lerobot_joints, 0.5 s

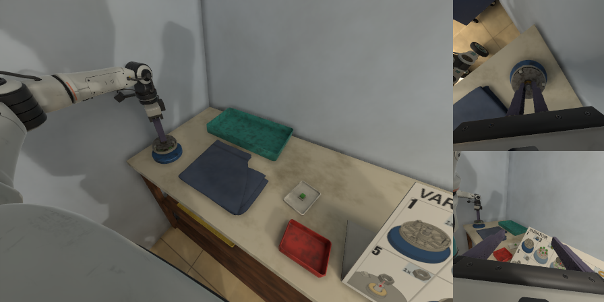R joints 165 29 77 133 -130 -112 2, 207 -379 349, 84 53 -13, 53 -85 2, 128. L joints 95 64 -102 67 -85 84 148, 502 518 100, 0 0 -100, 57 82 0, 18. Torso joints 356. Base. Head 26 44. Camera 144 36 529, 65 31 -69, 44 -90 0
{"right_j1.pos": 165.5, "right_j2.pos": 28.5, "right_j3.pos": 76.8, "right_j4.pos": 132.9, "right_j5.pos": -130.1, "right_j6.pos": -112.3, "right_j7.pos": 1.7, "right_grip.pos": 100, "left_j1.pos": 94.6, "left_j2.pos": 64.2, "left_j3.pos": -101.7, "left_j4.pos": 67.2, "left_j5.pos": -85.2, "left_j6.pos": 83.8, "left_j7.pos": 148.1, "left_grip.pos": 14, "t1.pos": 356.5, "forward.pos": 0.0, "left.pos": 0.0, "turn_left.pos": 0.0, "pan.pos": 25.9, "tilt.pos": 44.0}

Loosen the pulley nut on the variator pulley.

{"right_j1.pos": 165.5, "right_j2.pos": 28.5, "right_j3.pos": 76.8, "right_j4.pos": 132.9, "right_j5.pos": -130.1, "right_j6.pos": -112.3, "right_j7.pos": 1.7, "right_grip.pos": 100, "left_j1.pos": 94.3, "left_j2.pos": 64.2, "left_j3.pos": -101.2, "left_j4.pos": 67.2, "left_j5.pos": -85.4, "left_j6.pos": 84.0, "left_j7.pos": 144.1, "left_grip.pos": 26, "t1.pos": 356.4, "forward.pos": -0.1, "left.pos": 0.0, "turn_left.pos": 0.0, "pan.pos": 25.9, "tilt.pos": 43.9}
